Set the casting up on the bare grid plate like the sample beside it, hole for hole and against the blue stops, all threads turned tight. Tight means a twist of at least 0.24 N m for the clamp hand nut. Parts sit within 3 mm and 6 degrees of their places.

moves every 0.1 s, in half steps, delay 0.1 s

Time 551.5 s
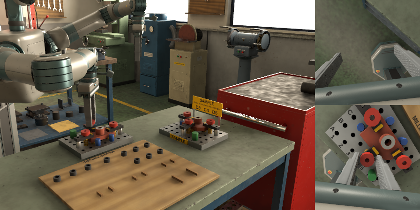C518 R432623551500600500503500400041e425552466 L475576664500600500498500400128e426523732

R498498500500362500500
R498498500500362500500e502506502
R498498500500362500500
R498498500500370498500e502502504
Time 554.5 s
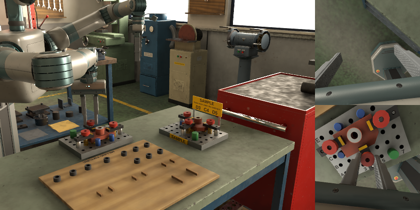C518 R432623551500600500400500498031e425551467 L475576665500600500498500400128e426523732

R498498498500638500500
R498498498500638500500e498492498
R498498498500638500500
R498498498500638500500
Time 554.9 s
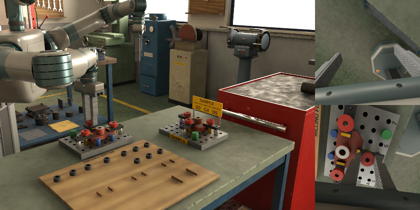C518 R432623551500600500431500573031e425550467 L475576665500600500498500400128e426523732

R498498498500638500500e500494502
R498498498500638500500
R498498498500638500500
R498498498500638500500e498494498
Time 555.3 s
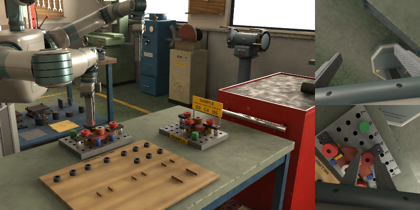C518 R432623551500600500507500600031e425548467 L475576664500600500498500400128e426523732

R498498500500638500500
R498498500500638500500
R498498500500632500500e500494500
R498498500500592500500
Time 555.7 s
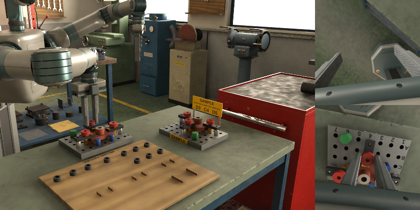C518 R432623551500600500579500562031e425548467 L475576664500600500498500400128e426523732

R498498500500548500500
hold
hold
hold
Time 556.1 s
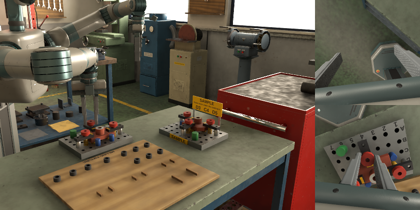C518 R432623551500600500597500525031e425547467 L475576664500600500498500400128e426523732

R498498500500500500511
hold
hold
hold
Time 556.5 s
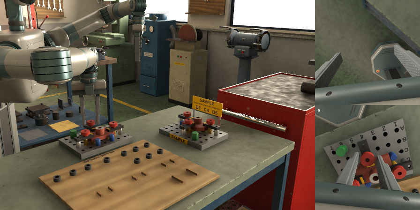C518 R432623551500600500597500525042e425547467 L475576664500600500498500400128e426523732

R498498500500492500500
R498498500500454500500
R498498500500410500500
R498500500500378500500e502508500
R498500498500366500500
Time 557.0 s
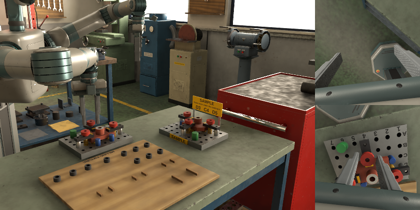C518 R432623551500600500588500547042e425548467 L475576664500600500498500400128e425523732

R498500500500362500500e500500496
R498498500500362500500
R498498500502362500500
R498498500502362500500e498508496
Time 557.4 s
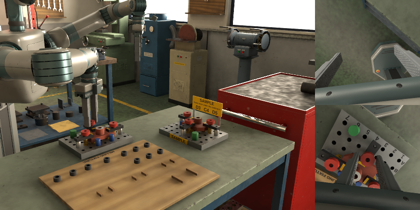C518 R432623551500600500527500596042e425548467 L475576664500600500498500400128e425523732

R498498500502362500500
R498498500500362498500
R498498500500362498500e502506502
R498500500500362500500
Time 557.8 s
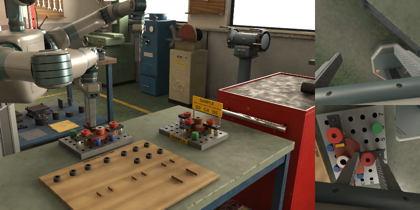C518 R432623551500600500447500585042e425549467 L475576664500600500498500400128e425523732

R498500500500362500500e500502498
R498500500500362500500
R498498500500362500500
R498498500500362500500e500504498
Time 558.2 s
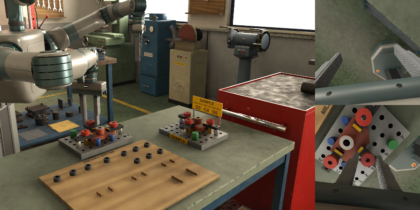C518 R433623551500600500402500518042e425550467 L475576664500600500498500400128e426523732

R498498500500362500500
R498498500500362500500
R498498500500362500500e502506502
R498498500500362500500
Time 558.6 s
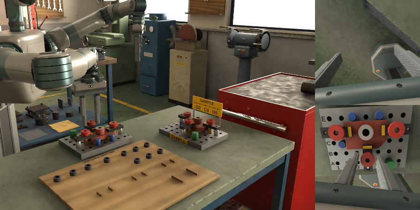C518 R433623551500600500421500439042e425551467 L475576664500600500498500400128e425523732

R498498500500362500500
R498500500500362500500e500508496
R498500500500362500500
R498498500500362500500e500500498
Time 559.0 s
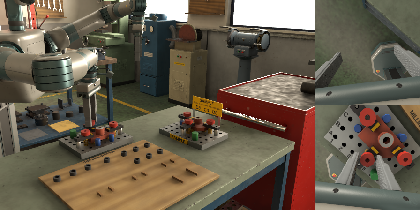C518 R432623551500600500492500400042e425552466 L475576664500600500498500400128e426523732

R498498500500362500500
R498498500500362500500
R498498500500362500500e502508500
R498498498500370498500
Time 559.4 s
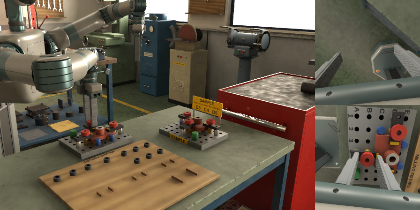C518 R433623551500600500568500427042e425553466 L475576664500600500498500400128e425523732

R498498498500408498500
R496500500500452500500
hold
R498498502500498500481
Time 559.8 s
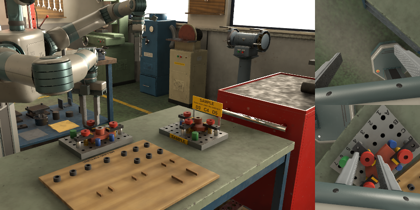C518 R432623551500600500598500479042e425554466 L475576664500600500498500400128e426523733

hold
hold
hold
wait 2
R498498500500546500500e498492496
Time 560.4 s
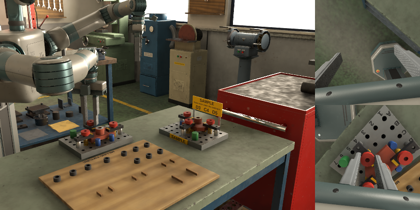C518 R432623551500600500598500480033e426554466 L475576664500600500498500400128e426523732

R498498500500592500500
R498498500500628500500
R498498500500636500500e500498502
R500498500500638500500
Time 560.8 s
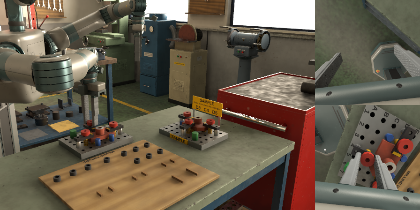C518 R432623551500600500581500441033e425553466 L475576664500600500498500400128e425523732

R500498500500638500500e500494502
R500498498500638500500
R500498498500638500500
R500498498500638500500e500496504
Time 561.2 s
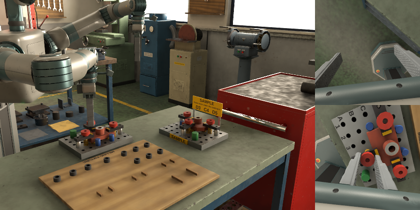C518 R432623551500600500511500401033e425552466 L475576664500600500498500400128e426523732

R500498498498638500500
R500498498498638500500e502488502
R500498498498638500500
R498498498498638500500
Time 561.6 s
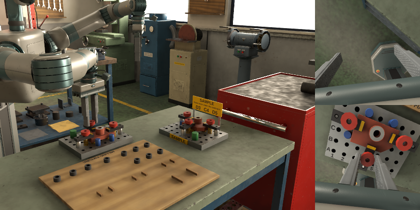C518 R432623551500600500434500425033e425552466 L475576665500600500498500400128e426523732

R498498498500638500500e500496504
R498498498500638500500
R498498498500638500500
R498498498498638500500e502494500
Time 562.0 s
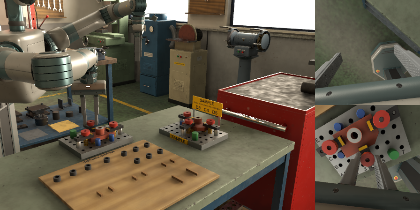C518 R432623551500600500400500498033e425551466 L475576665500600500498500400128e426523732

R498498498500638500500
R498498498500638500500
R498498498500640500500e500494502
R498498498500640500500
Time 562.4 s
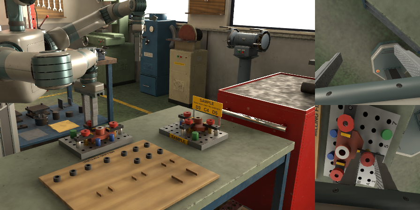C518 R432623551500600500431500572033e425550466 L475576665500600500498500400128e425523732

R498498498500638500500
R498498498500638502500e500494504
R498498498500638502500
R498498498500638500500
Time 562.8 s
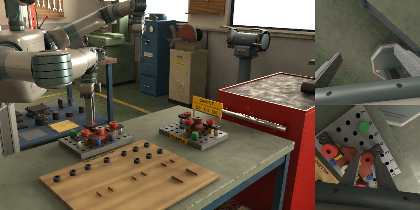C518 R432624551500600500507500600033e425549467 L475576665500600500498500400128e426523732

R498498498500638500500e500496504
R498498500500638500500
R498498500500630500500e500492502
R498498500500592500500
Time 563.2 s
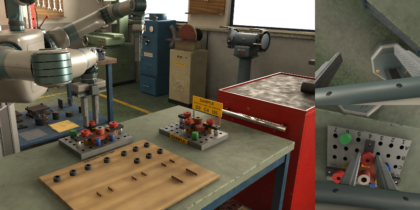C518 R432624551500600500579500562033e425548467 L475576664500600500498500400128e426523732

R498498500500548500500
hold
hold
hold
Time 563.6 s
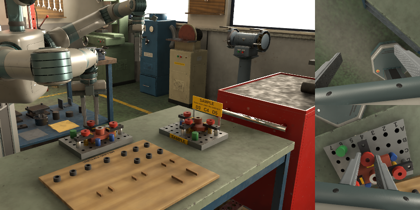C518 R432624551500600500597500526033e425548467 L475576664500600500498500400128e425523732

R498498500500500500510
R498498500500500500508
hold
hold
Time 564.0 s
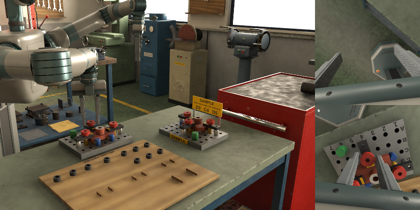C518 R432624551500600500597500525041e425548467 L475576664500600500498500400128e425523732

R498498498500492500500
R498498498500454500500
R498498500500410500500
R498500500500378500500e502504500
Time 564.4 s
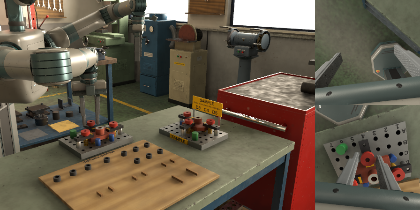C518 R432623551500600500592500539041e425548466 L475576664500600500498500400128e425523732

R498500500500366500500
R498500500500362500500
R498498500500362498500e502506502
R498498500500362498500
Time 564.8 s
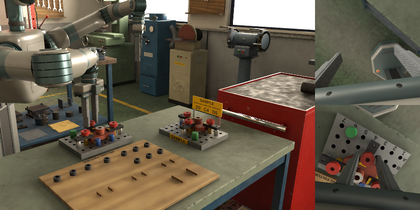C518 R432624551499600500536500593041e425549467 L475576664500600500498500400128e426523732

R498498500500362500500e502504500
R498498500500362500500
R498498500500362500500e500504498
R498498500500362500500
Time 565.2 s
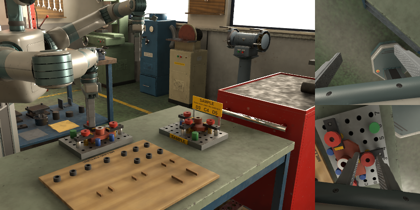C518 R432624551500600500456500590041e426550467 L475576664500600500498500400128e425523732

R498498500500362500500e500502498
R498498500500362500500
R498500500500362500500
R498500500500362500500e500506498
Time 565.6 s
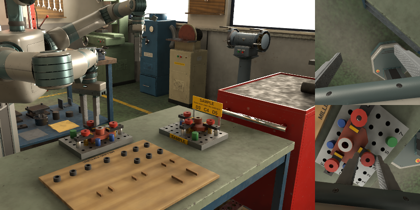C518 R432623551500600500404500527041e426550467 L475576664500600500498500400128e425523732

R498500500500362500500
R498498500500362500500
R498498500500362500500e500502500
R498498500500362500500
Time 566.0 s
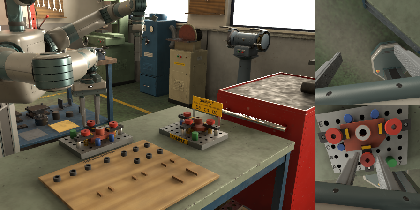C518 R432624551500600500415500447041e426551467 L475576664500600500498500400128e425523732

R498498500500362500500
R498498500500362500500e500508498
R498498500500362500500
R498498500500362500500e500502500
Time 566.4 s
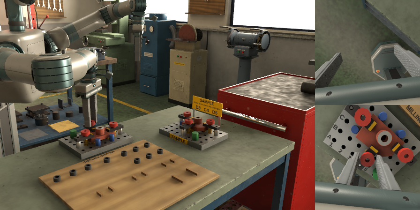C518 R432623551500600500482500402041e425552466 L475576664500600500498500400128e425523732

R498500500500362500500
R498500500500362500500
R498498500500362500500e502506502
R498498500500362500500
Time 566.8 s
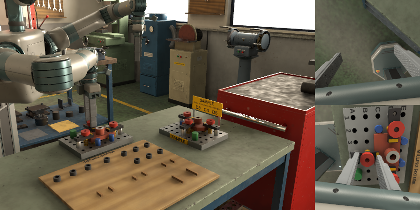C518 R432624551500600500560500420041e425553466 L475576664500600500498500400128e425523732

R498498498500370498500e500502502
R498500500500408498500
hold
R498498500500486500500
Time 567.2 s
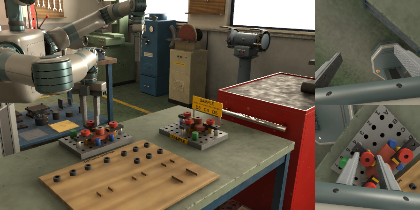C518 R432624551500600500597500477041e425554466 L475576664500600500498500400128e426523732

R498498500500498500482
hold
hold
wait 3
R498498500500546500500
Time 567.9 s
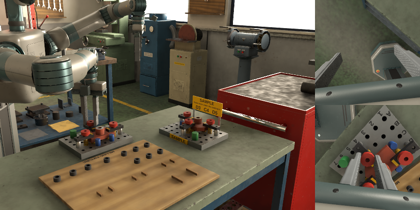C518 R432624551500600500598500480032e425554466 L475576664500600500498500400128e426523732

R498498500500592500500e500496500
R498498498500628500500
R498498498500636500500
R498498498500638500500e500496504
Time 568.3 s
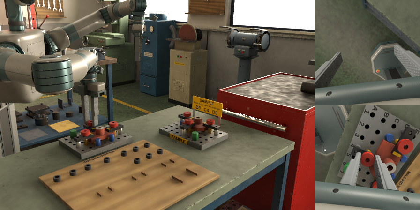C518 R432624551500600500581500441032e425553466 L475576664500600500498500400128e426523732

R498498498500638500500
R500498500500638500500e502492504
R500498500500638500500
R500498498500638500500
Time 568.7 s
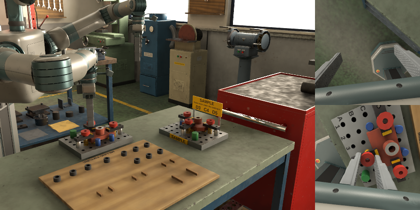C518 R432624551500600500511500401032e425553466 L475576665500600500498500400128e425523732

R500498498500638500500e500494502
R498498498500638500500
R498498500500638500500
R498498500500638500500e502496504
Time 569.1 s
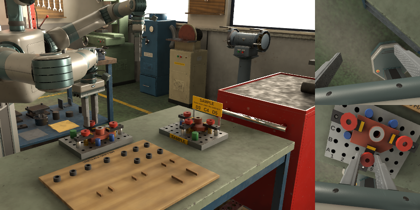C518 R433624551500600500434500425032e425552466 L475576665500600500498500400128e426523732

R498498500500638500500
R498498500500638500500e500492502
R498498500500638500500
R498498500500638500490
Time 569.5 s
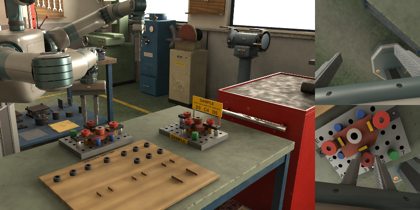C518 R432624551500600500400500498031e426551467 L475576664500600500498500400128e426523732

R498498500500638500500e500494502
R500498500500640500500
R500498500500640500500
R500498500500638500500e500496502
